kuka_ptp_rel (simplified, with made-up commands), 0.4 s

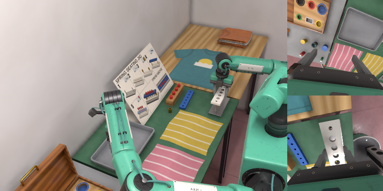R joints 116 110 -105 131 -90 104 -59, 306 -515 95, -1 0 -100, -99 15 1, 50. L joints 111 25 -94 83 109 -98 59, 624 99 260, 0 0 -100, 0 -100 0, 110. Torso joints 478. Base. Camera 172 901 1200, 30 -73 -62, -94 -33 -6

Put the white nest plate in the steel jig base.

R: PTP_REL {A1 -0.94, A2 0.32, A3 -0.63, A4 0.13, A5 -0.89, A6 -1.30, A7 -0.26}
R: GRIP(39.6)
L: PTP_REL {A1 0.05, A2 0.00, A3 0.02, A4 0.01, A5 0.03, A6 -0.04, A7 0.02}
